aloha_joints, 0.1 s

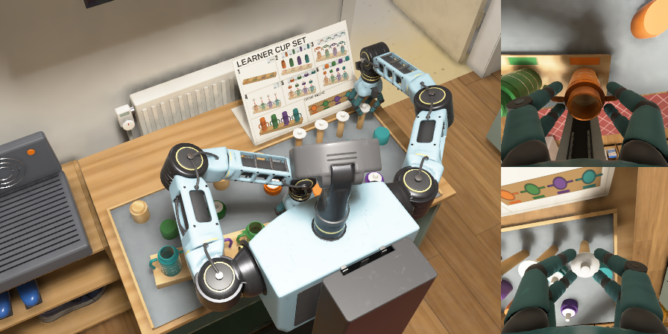R joints 91 54 -110 54 -78 75 -83, 550 -481 112, 0 0 -100, -16 -99 0, 24, tips 18 -19 131, 19 21 131, -19 21 131, -19 -19 131. L joints 100 -3 -111 109 -87 67 8, 280 -79 109, 0 0 -100, -18 -98 0, 60, tips 19 38 130, 19 -38 130, -19 -38 131, -19 38 131. Torso joints 624. Base. Camera -357 349 1403, 54 -24 -81, -45 -89 -3
[1.745, -0.044, -1.935, 1.895, -1.518, 1.163, 0.147, 0.54, 0.019, 0.038, 0.130, 0.019, -0.038, 0.130, -0.019, -0.038, 0.131, -0.019, 0.038, 0.131, 1.593, 0.940, -1.922, 0.934, -1.356, 1.308, -1.446, 0.21, 0.018, -0.019, 0.131, 0.019, 0.021, 0.131, -0.019, 0.021, 0.131, -0.019, -0.019, 0.131, 0.624, 0.000, 0.000, 0.000]

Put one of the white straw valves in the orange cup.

[1.748, -0.041, -1.932, 1.895, -1.515, 1.165, 0.144, 0.54, 0.019, 0.038, 0.131, 0.019, -0.038, 0.131, -0.019, -0.039, 0.131, -0.019, 0.039, 0.131, 1.595, 0.940, -1.921, 0.933, -1.356, 1.310, -1.447, 0.07, 0.018, -0.014, 0.129, 0.019, 0.014, 0.129, -0.019, 0.012, 0.129, -0.019, -0.010, 0.128, 0.624, 0.000, 0.000, 0.000]
